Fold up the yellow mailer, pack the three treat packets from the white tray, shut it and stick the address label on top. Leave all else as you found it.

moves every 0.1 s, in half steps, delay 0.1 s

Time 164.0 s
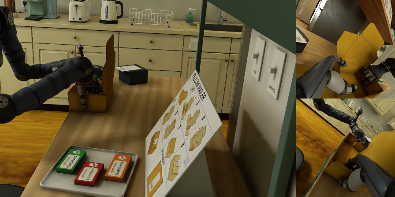C521 R444634584500600504506496600022t515527624i521563625m504566624r487564621l472565609e393609505 L446623637498523403401511505061t526487625i524414626m511408625r490460564l479460558e347636689

Lt490497500i500503500m496509500l501499498
Rt504528487i499486495m500493498r500497499l500497500 Lt491503500i500499500m496506500r500500497l501499498
Rt504524489i500486495r500497499 L500522500t491505500m496504500r500500497l500499498
R503500508504498499500t504525489i500485495m500495499l500496500 Lt491506500i500498500r500499498
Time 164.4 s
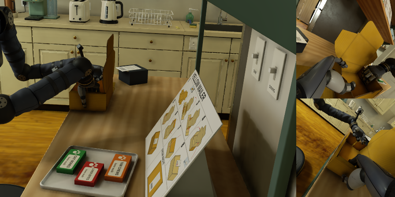C521 R445634583500600504506496600004t515539621i520557623m504559622r488560620l472563609e392609505 L446623637498523403401512505056t525484625i524416626m511411625r490459560l479459555e347636689

R503500505509498499500t504527488i500484494m500494499r500498500l500496500 Lt491507500i500498500r500499500
R502498503512500499500t504529486m500494498l500496500 Lm495503500r500500502l500501501
R501498502514500500500i498483493 Lt491507500l501501502
R501498502514500500500m501493497r500497499 Lr500500502l501501502
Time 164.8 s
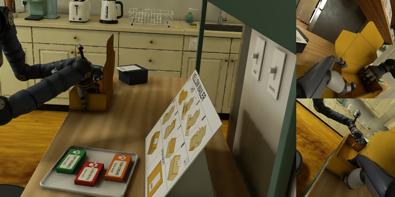C521 R445634583501599512505488599004t515539622i521557624m504558623r488559621l472560609e390611503 L446623637498523403401512505058t525485625i524414626m511410625r490459561l479460555e347636689

R503500501514500500500t503528486l501497499 Li500499500r500500502l500501502
R504498499515500497500 Lt491507500
R503498498515500497500 Lr500500502
R505498497514502500500 Ll500500501
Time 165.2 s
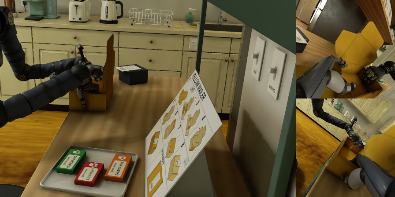C521 R444634583501597522504478597004t514539622i518557624m505558624r487559621l471561609e387614502 L446623637498522403401512505058t525486625i524414626m511410625r490459563l478461557e347636689

R505498497514502500500
R505498497513502498500
hold
R506496498500504500500
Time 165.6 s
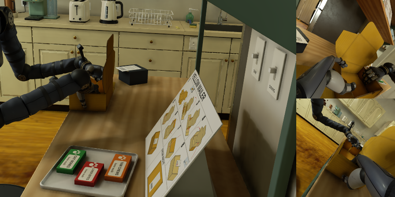C521 R444634583501596528503472596004t514538622i517556624m505558624r487559621l472562609e385615502 L446623637498522403401512505058t525486625i524414626m511411625r490459564l478461558e347636689

R504494499487504499500
R506496501478504500500t504527487m500492495l501497499 Ll501500501
R506500501472504502500
R504502499471504500500e529470507
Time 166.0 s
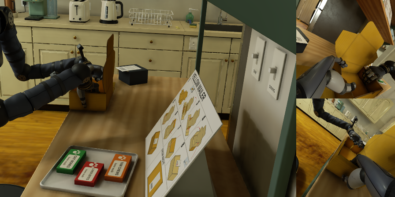C521 R444633583500599516504484599004t514539622i517557624m504558623r487559621l472560609e388612502 L446623637498522403401512505058t525486625i524414626m511411625r490459564l479461558e347636689

R504504499469502501500t504528487i502480491m500490495r501496499
R504508499474502501500
R503514498484502501500
Ri494484493
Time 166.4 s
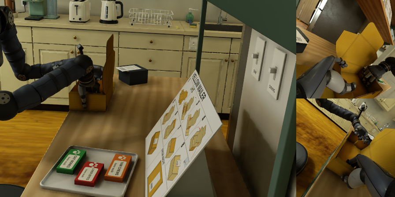C521 R445634583500600496505503600003t516538623i527556624m504557623r488557620l473559608e394607505 L446623637498522403401512505059t525486625i524414626m511411625r490459564l479461559e347636689

R500504493498500501500
R500500493
R504500495i497482491
hold
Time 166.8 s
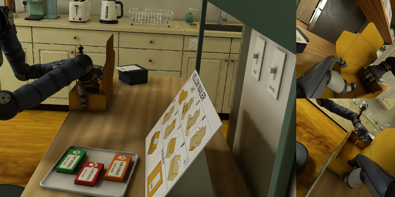C521 R444634583500600496505504600004t515539623i519557625m503558623r488558621l473559608e395607505 L446623637498522403401512505059t525486625i524414626m511411625r490459564l479461559e347636689

Ri500480491m501489495
hold
hold
R503504498491500501500i495483492
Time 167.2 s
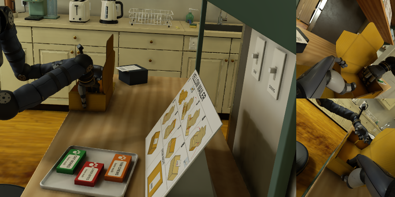C521 R445634583500600496505504600003t516538623i526556625m504557623r488558621l473559608e395607506 L446623637498522403401512505059t525486625i524414626m511411625r490459564l479461559e347636689

R502506499484498501500
R503508501482498502500
R506510501484500501500i500481492r500497499
R504514499488500501500
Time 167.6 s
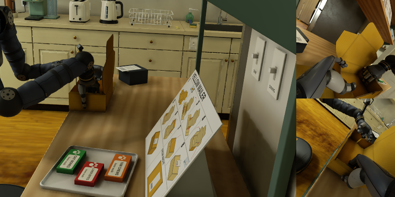C521 R444634583500599485504515599004t515538623i518556624m503557622r488557620l473559608e398604508 L446623637498523403401512505059t525486625i524414626m511411625r490459564l479461559e347636689

R504516499493500500500
R505516497
R505516497497502502500
hold
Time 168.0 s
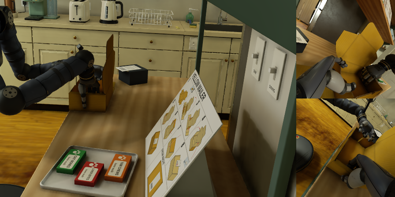C521 R444635583500599483504517599004t515537623i519555624m504556622r488556620l473559608e399604509 L446623637498523403401512505059t525486625i524414626m511410625r490459564l479461559e347636689

hold
R506502501500500500500
hold
hold
R503504501
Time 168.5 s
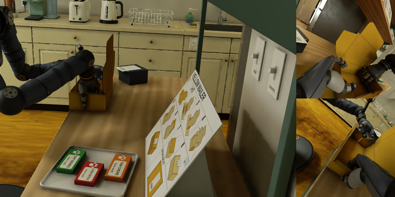C521 R444634583500599484504516599004t515537623i519555624m504556622r488556620l473559608e399604509 L446623637498523403401512505059t525486625i524414626m511410625r490459564l479461559e347636689

R504502502500500500500t502531485i501483492r500498499
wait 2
Ri500484493m501491495
hold
Rt500518493i500491496m501495497r500499500
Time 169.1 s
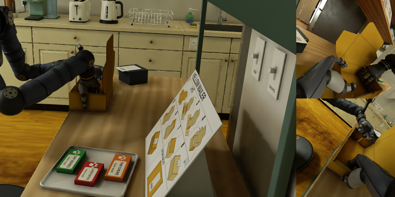C521 R445634583500599484504516599004t515537624i521555624m504556622r488556620l473559608e399604509 L446623637498523403401512505059t525486625i524414626m511410625r490459564l479461559e347636689

Rt500502500i499499500m500499500r500499500
Rt500499500i499501500m500501500r500501500l500501500
Rt500498499i499503500m499503500r500503500l500503500
Rt500498499i500504500m500504500r500505500l500505500
Rt500497499i500504500m500504500l500505500
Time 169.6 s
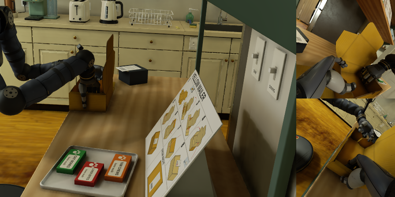C521 R445634583500599484504516599009t515533624i520558624m504558622r488558620l473560608e399604509 L446623637498523403401512505059t525486625i524414626m511410625r490459564l479461559e347636689

Ri500503500m500504500
hold
hold
Rm500499500
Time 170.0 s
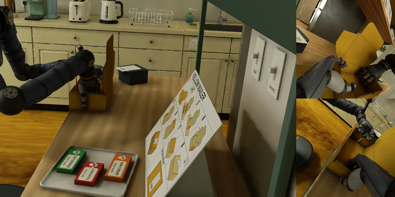C521 R445634583500599484504516599016t515531623i520562625m504562622r488561620l473565608e399604509 L446623637498523403401512505059t525486625i524414626m511410625r490459564l479461559e347636689

Rm500497500
hold
R503502498503500501500i499500499m500497500
R503504493508500502500
R503502493513502501500i500499500m500497500
R502496496516502499500
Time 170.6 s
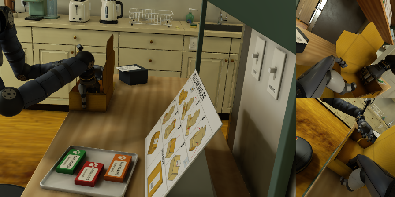C521 R445634583499599489504511599015t515531623i520562624m503560623r488561620l473565608e397605508 L446623637498522403401512505059t525486625i524414626m511410625r490459564l479461559e347636689

R503494498514500500500m500497499
R503496498
hold
R503500501m500497498
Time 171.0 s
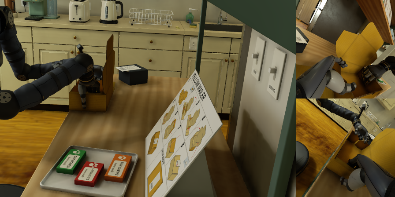C521 R445633582499600496504504600015t515531623i520561624m503560623r488561620l473565608e395606506 L446623637498522403401512505059t525486625i524414626m511410625r490459564l479461559e347636689

hold
R503498501t500494501i500506501m501504500r500507501l500506501
R503490501i501507501m501507501
R504480502502500499500t500494501i501507501m501509501r500507501l500506501
R503468501503500501500m501507501
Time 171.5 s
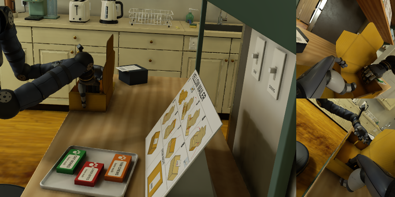C521 R445632582500600496504504600025t515526624i521567625m504566624r488567621l473570609e396606506 L446623637498523403401512505059t525486625i524414626m511410625r490459564l479461559e347636689

R502456499504500499500
R503444498506500501500
R503444491506500501500m500499500
R507458478
